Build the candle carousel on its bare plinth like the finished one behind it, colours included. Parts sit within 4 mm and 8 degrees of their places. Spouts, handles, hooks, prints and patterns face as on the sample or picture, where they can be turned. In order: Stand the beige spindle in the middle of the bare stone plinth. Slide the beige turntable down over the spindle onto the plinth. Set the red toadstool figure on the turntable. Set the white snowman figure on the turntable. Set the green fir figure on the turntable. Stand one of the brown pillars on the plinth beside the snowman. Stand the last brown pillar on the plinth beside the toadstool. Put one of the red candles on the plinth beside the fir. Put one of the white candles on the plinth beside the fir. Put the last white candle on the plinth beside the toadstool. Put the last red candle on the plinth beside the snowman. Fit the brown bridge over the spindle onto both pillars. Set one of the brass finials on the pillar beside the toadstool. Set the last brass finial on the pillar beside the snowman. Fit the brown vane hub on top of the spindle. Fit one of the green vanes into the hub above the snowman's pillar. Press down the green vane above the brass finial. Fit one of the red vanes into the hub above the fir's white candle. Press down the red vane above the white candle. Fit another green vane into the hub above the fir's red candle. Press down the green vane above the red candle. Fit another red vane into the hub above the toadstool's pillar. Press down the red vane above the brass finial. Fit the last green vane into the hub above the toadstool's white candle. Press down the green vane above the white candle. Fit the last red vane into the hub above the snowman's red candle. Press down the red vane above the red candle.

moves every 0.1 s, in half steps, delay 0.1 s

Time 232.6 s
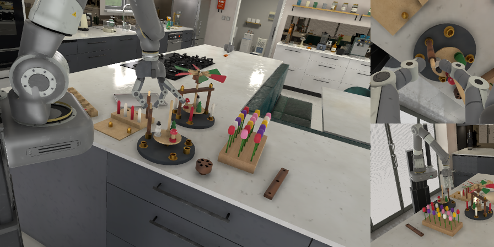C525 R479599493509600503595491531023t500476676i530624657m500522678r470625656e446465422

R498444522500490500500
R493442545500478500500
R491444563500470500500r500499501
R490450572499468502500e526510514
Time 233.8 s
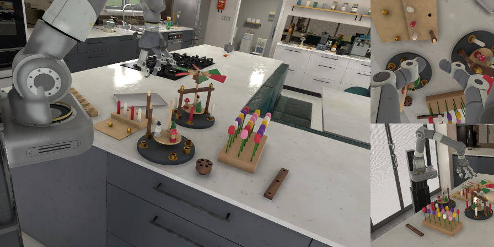C525 R473581533505600507560492580023t500476676i530624658m500522678r470624657e459474437

R496564517502498501500
R501546503
R501526498503500499500
hold
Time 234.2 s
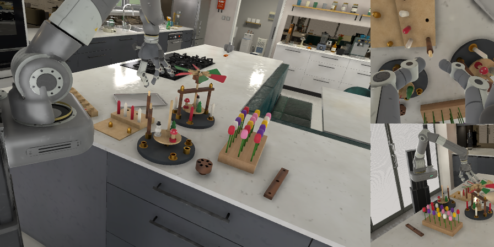C525 R473593537505600507558492581023t500476676i530624658m500522678r470624657e463479444

hold
hold
hold
R501514498
R501530498
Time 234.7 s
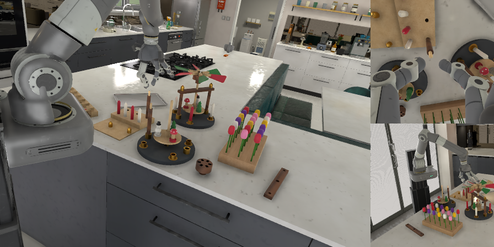C525 R473594537505600507558491581023t500476676i530624658m500522678r470624657e464480444

R501540498
R500542500500502500500e517518513
R498536499
R500524500500500500500
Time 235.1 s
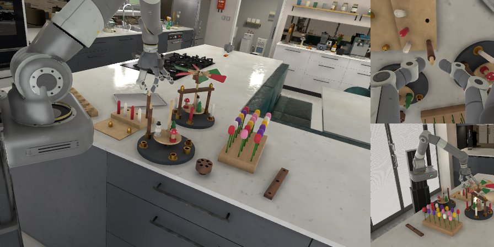C525 R473603537505600507559491581023t500476676i530624658m500522678r470624657e466483447

R500510500
R500502500
hold
Rt500505500m500495500
hold
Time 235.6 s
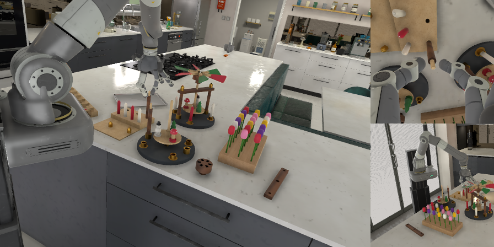C525 R473605537505600507559491581023t500476676i530624658m500522678r470624657e467484448

Rt500505500m500495500
Rt500505500m500495500
Rt500505500m500495500
Rt500505500m500495500
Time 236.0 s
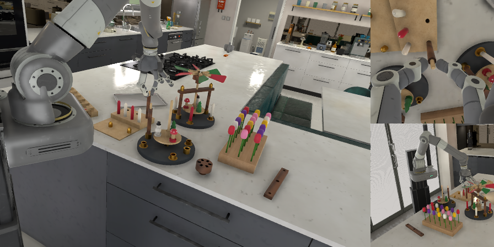C525 R473605537505600507559491581011t500482676i530624658m500516678r470624657e467484448

Rt500505500m500495500
Rt500502500m500498500
Rt500510496i500499501m500484493r500497502
Rt500520490i500496504m500468482r500493506
Rt500528484i500492507m500458472r500492506
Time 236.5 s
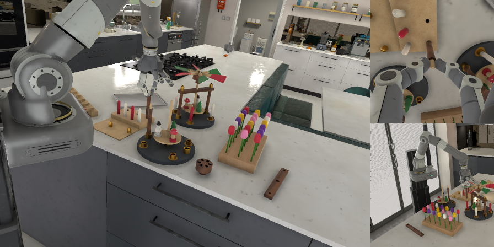C525 R473605537505600507558491581004t500485676i530624658m500512678r470623658e467484448

Ri500491507m500459473r500492506
Rt500527485i500492506m500459473r500492506
Ri500492506r500492505
Ri500492505r500492505
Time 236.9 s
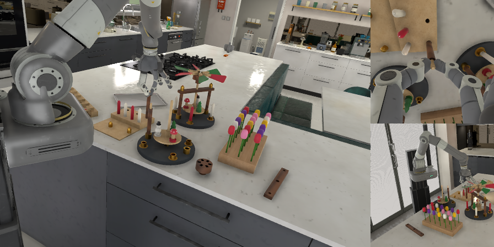C525 R473605537505600507559491581001t500487675i530614666m500511677r470614665e467484448

Ri500493505r500492505
Ri500496502r500492505
R500492500i500497502r500492505
R500478500i500499500r500491504
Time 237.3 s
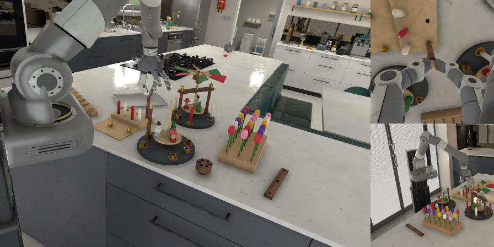C525 R473605537505600507559491581001t500487675i530607671m500511677r470604671e467484448

R500462500i500497501
R500446500
R502426497i500495502r500498501
R504408493i500494503
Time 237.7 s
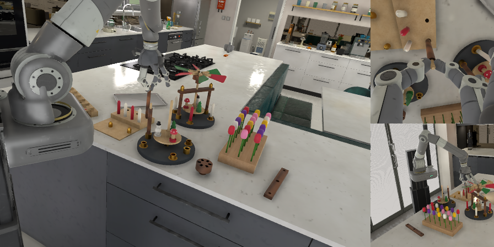C525 R473597537505600507558491581001t500487675i530603673m500511677r470595676e465481445

R512402481i500494503
R525406464
R539422446
R551440431e479472439
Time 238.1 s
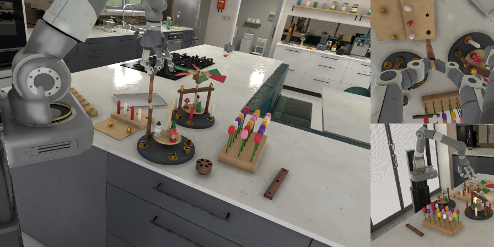C525 R476576533505600508558491581001t500487675i530597676m500511677r470594676e458473436

R558462420497502501500
R563478417
R564490415499502502500
R563502412500502500500
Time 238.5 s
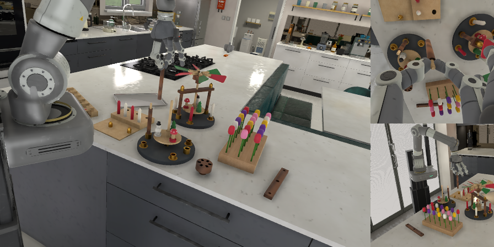C525 R488567516505600507559491580001t500487675i530596676m500511677r470594676e452467423

R563512412
R561520415497502501500
R560530417
R560538417
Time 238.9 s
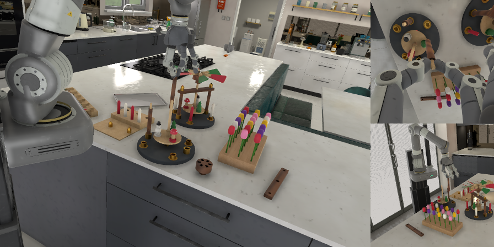C525 R502569497505600507560491580001t500487675i530596676m500511677r470594676e448464415

R555546421500502500500e518504476
R552556426e529508476
R547566437e535512482
R537574450e542516486
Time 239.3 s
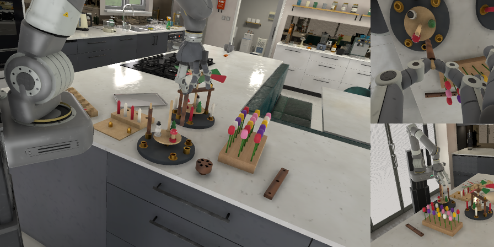C525 R514579479504600507561492579001t500487675i530596676m500511677r470594676e452465409

R523566467e539516491
R510548485e527512498
R502528497e513506501
Re504502500
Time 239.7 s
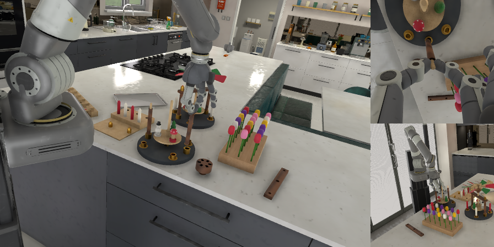C525 R520593471504600507561492579001t500487675i530596676m500511677r470594676e460469408

R500500500
hold
hold
R502500501502500497500
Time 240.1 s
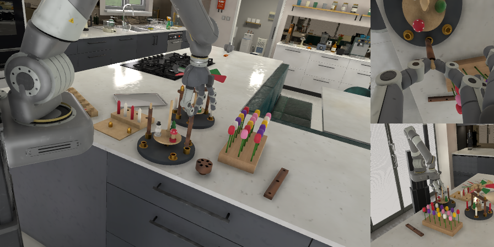C525 R520595471505600507561492579001t500487675i530596676m500511677r470594676e461469408

R502502501
R500506500501500498500
R500510500
R500512500
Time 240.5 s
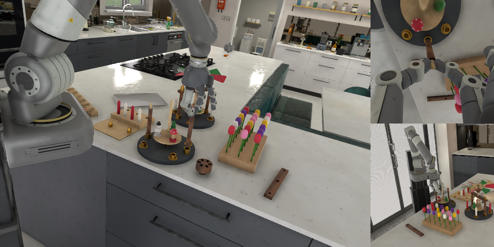C525 R520596471507599508561490579001t500487675i530596676m500511677r470594676e461469408

R500512500
R500512500
R500512500
R498514499
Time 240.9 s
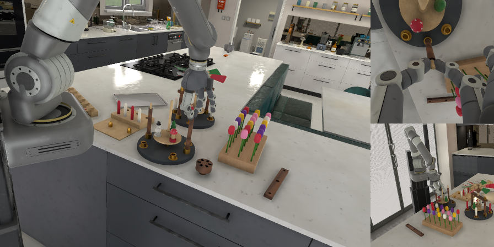C525 R520598472506599508561490579001t500487675i530596676m500511677r470594676e462470408

R498522499
R499528497
R499532497
R498536499
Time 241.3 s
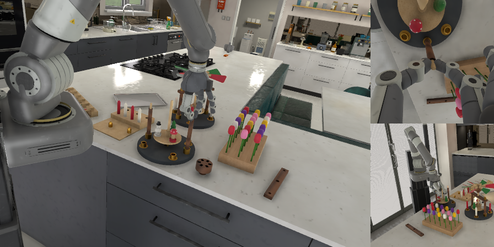C525 R521599472507599508561489579001t500488674i530596676m500512677r470594676e463470408

R497542498
R497542498
R498536496
R498530496
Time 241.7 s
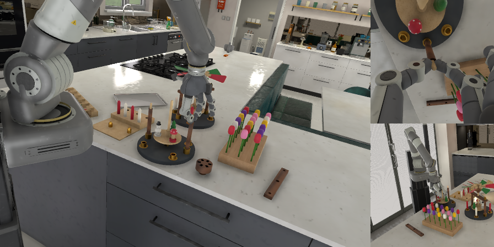C525 R521603472508599509560489579001t500489673i530596676m500512676r470594676e465471409

hold
hold
R496518495
R494510494
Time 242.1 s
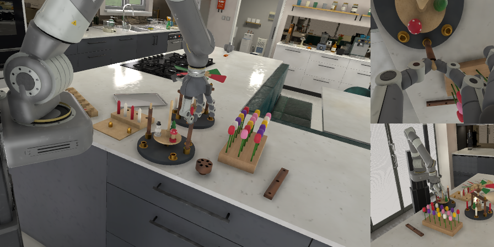C525 R521603472508599509560489579001t500489673i530596676m500513676r470594676e466471409

R494506494
R496502495t500519491i500499500m500467483
Rt500507497m500488495
Rt500499500i500501500m500501500
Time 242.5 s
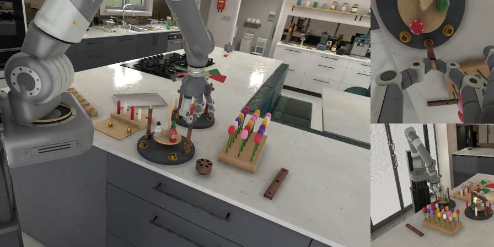C525 R520603471507599508561489579001t500488674i530595676m500512677r470594676e465471409

R498502499t500498500i500501500m500502500
R498502499t500497500m500502500
Rt500496499m500503499
Rt500491501i500514492m500507500r500514493
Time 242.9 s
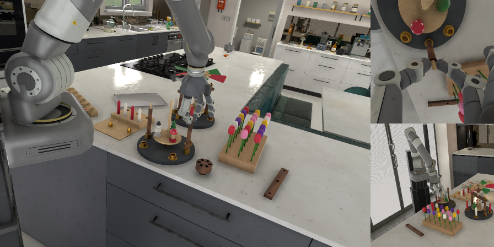C525 R520603471507599508561490579007t500485674i530596676m500516677r470594676e465471409

Rt500491501i500517490m500507500r500517491
Rt500493502i500518489m500505501r500517490
Rt500496501i500516489r500516489
Ri500512491r500513490
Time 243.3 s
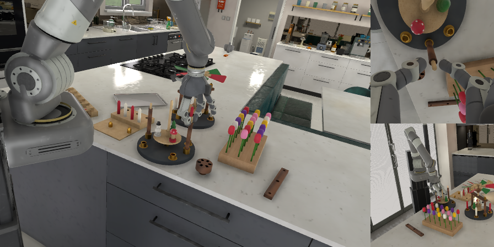C525 R520603471506599508561490579022t500477675i530614666m500523677r470611667e465471409

Ri500508493r500510492
Rt500499500r500506495
Ri500502498
Ri500504496
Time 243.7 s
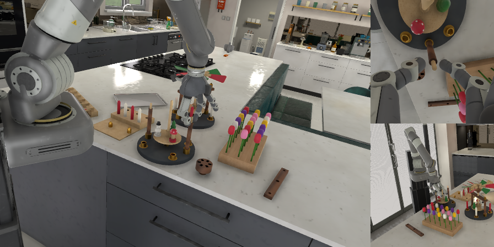C525 R520603471506599508561490579024t500476675i530621660m500523678r470624657e465471409

R500498500
R500486500
R500470500i500505496
R496448502
R490432508t500499500i500503497m500501500
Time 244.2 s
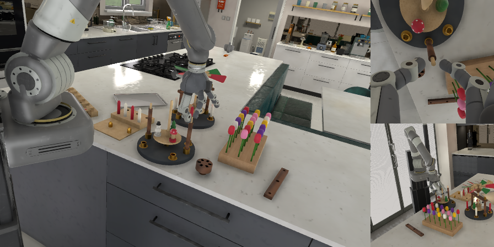C525 R519596471507599508561490579024t500475675i530624657m500523678r470624657e460469408

R474426522500502500500
R455428538
R438446553
R427466563499502502500
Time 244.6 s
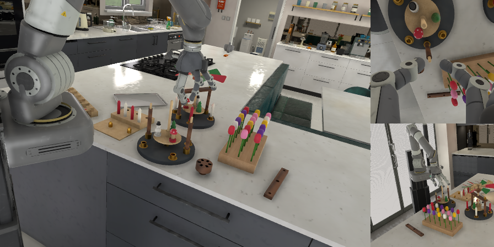C525 R512582477507599508561489578026t500475675i530625656m500524678r470625657e450465409

R421484568498502503500
R419496567e496500517
R419506567499502502500
R422512567
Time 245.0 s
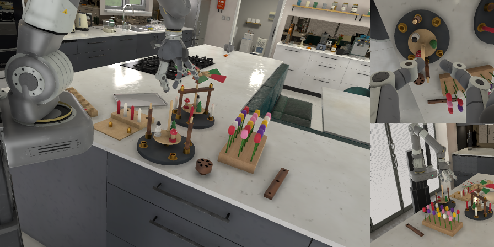C525 R492580494506600506563491577026t500475676i530625656m500524678r470625657e445463414

R421518568
R422522567499502502500
R423526565
R423528565
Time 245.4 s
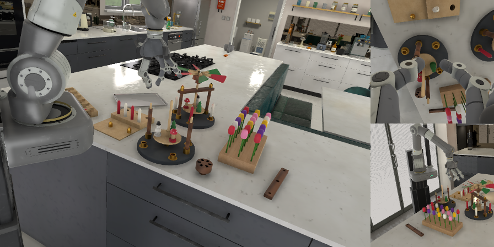C525 R477584507506600505564492577026t500475676i530625656m500524678r470625657e447465420

R423532565502500501500
R423536565
R427540563500502500500e524530563
R427542563
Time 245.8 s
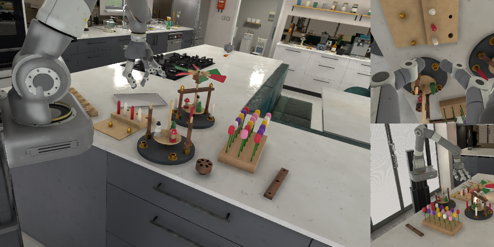C525 R460591521505600505564493576026t500475676i530625656m500524678r470625657e452469432

R428548561
R430552558501500503500
R439556551
R452558543
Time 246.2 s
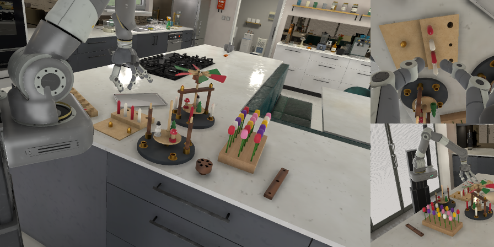C525 R444602535505600504565494576026t500475676i530625656m500524678r470625657e455478449

R469548526503500499500
R484534511
R496516502
hold
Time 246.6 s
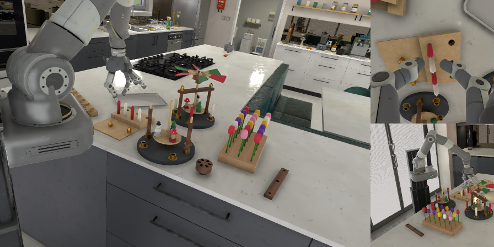C525 R438612540505600504565494576026t500475676i530625656m500524678r470625657e455484459

hold
hold
R500508500
R498520499
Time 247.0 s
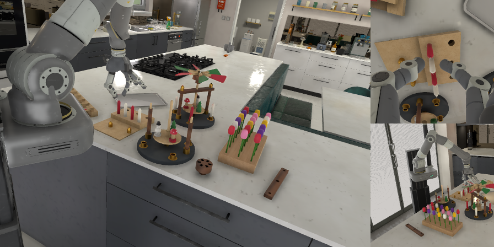C525 R438612540505600505565493576026t500475676i530625656m500524678r470625657e455484459

R498534499
R497542498499500502500
R497538498
R500526500
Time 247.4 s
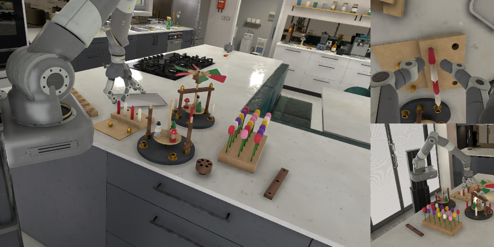C525 R438620539504600504565494576026t500475676i530625656m500524678r470625657e456487463

R501518498e509512508
R500514500
hold
R500502500
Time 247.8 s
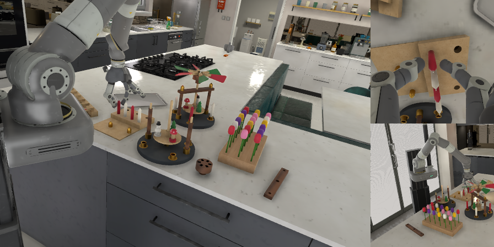C525 R438624539504600504565494576026t500475676i530625656m500524678r470625657e457490465

R501500498
Rt500504500m500496500
hold
Rt500504500m500496500
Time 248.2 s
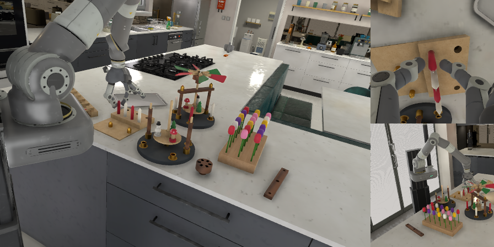C525 R438624539504600504565494576023t500476675i530625656m500522678r470625657e457490465

Rt500504500m500496500
Rt500504500m500496500
Rt500504500m500496500
Rt500504500m500495500
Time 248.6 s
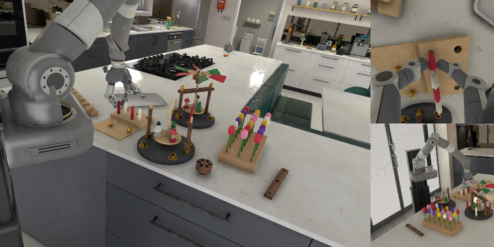C525 R438624539504600504565494576014t500481675i530625656m500518678r470625657e457490465

Rt500499500m500499500
Rt500509496i500496503m500484493r500497503
Rt500520491i500493506m500469484r500493506
Rt500528485i500493506m500459475r500493506
Ri500492506r500492506
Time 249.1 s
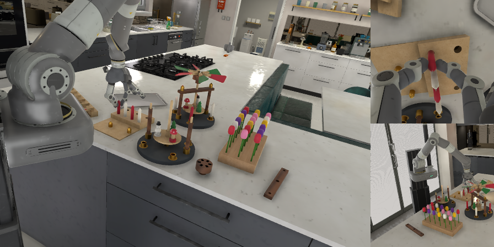C525 R438624539504600504565494576009t500482675i530622659m500514677r470622659e457490465

Rt500527486i500492506r500492506
Ri500492506r500492506
Ri500492505r500492505
Ri500492505r500492505
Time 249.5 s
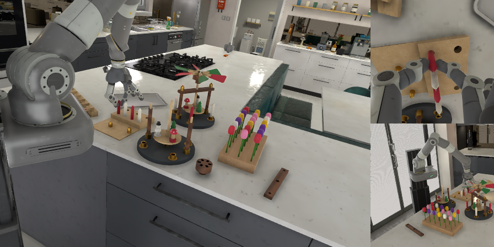C525 R438624539504600504565494576007t500484674i530613666m500514677r470612667e457490465

Ri500492505r500492505
R500492500i500492505r500492505
R500480500i500492504
R500464500
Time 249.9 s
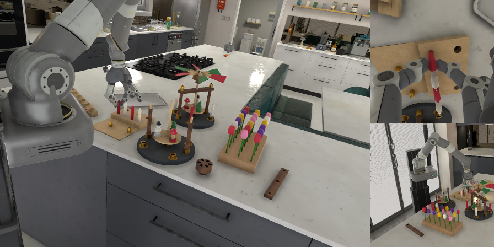C525 R438624539504600504565494576007t500484674i530603672m500514677r470603673e457490465

R500448500i500496502
R502430497i500496501
R508414495
R524412484500502500500
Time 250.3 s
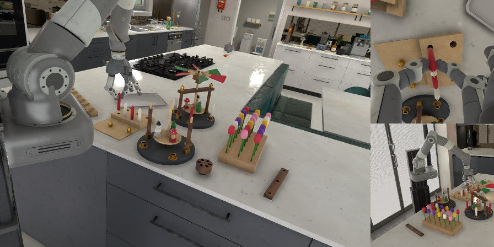C525 R438612539504600504565494576007t500484674i530596676m500514677r470600675e455484459

R546420472
R565432461e509468434
R577446454
R583460451
